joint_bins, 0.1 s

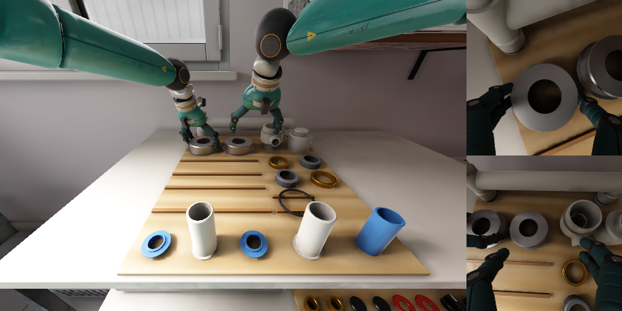R joints 89 36 -79 77 -121 65 -27, 641 -63 107, 50 4 -87, 9 -100 1, 112, tips 0 -65 146, 12 64 147, -12 64 147. L joints 86 24 -79 36 -94 54 -85, 700 108 33, 34 -15 -93, -42 -91 -1, 92, tips 0 56 146, 12 -53 147, -12 -53 147. Torso joints 472. Base. Head 0 30. Camera 198 0 269, 87 0 -50, 0 -100 0

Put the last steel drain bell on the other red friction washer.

130 120 128 114 130 126 122 226 128 128 128 128 128 128 128 128 128 129 137 127 142 126 129 136 155 128 128 128 128 128 128 128 128 128 128 128 128 128 128 128
